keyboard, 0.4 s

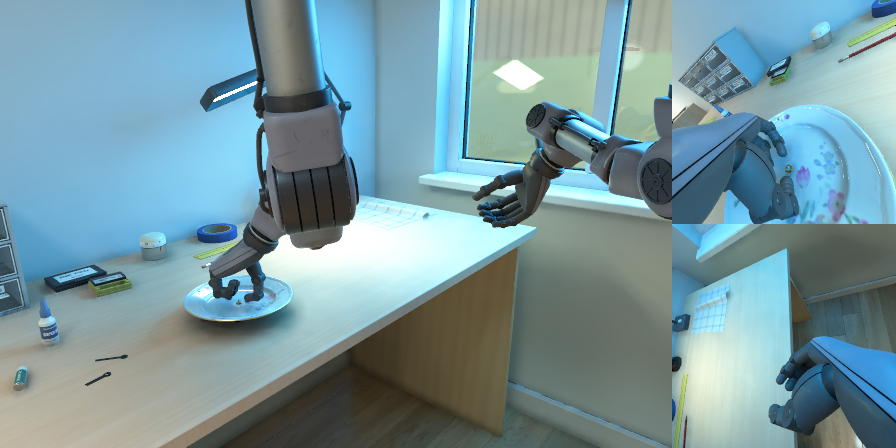R 298 252 977, -89 40 21, 45 75 49, 27, tips 15 26 124, 22 68 126, 5 68 125, -13 68 122, -33 69 110. L -196 405 845, 1 100 1, 99 -1 -15, 14, tips 16 -26 108, 23 -67 109, 5 -44 74, -11 -40 66, -27 -37 59. Base. Camera 430, -1 29 96, 100 2 0

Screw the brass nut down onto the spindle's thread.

L> d2 f1 q46
